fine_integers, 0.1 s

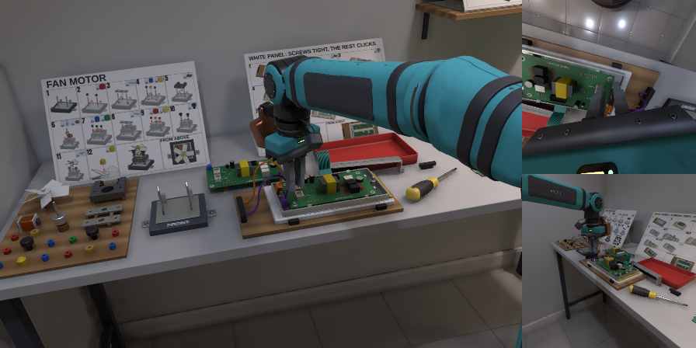R 558 272 100, 0 0 -100, -66 76 0, 16. Camera -210 266 566, 86 9 -50, 5 -100 -8
55836,27184,9977,-10980,29427,-9,1577

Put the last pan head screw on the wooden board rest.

55822,27202,8935,-11071,29377,-22,1577
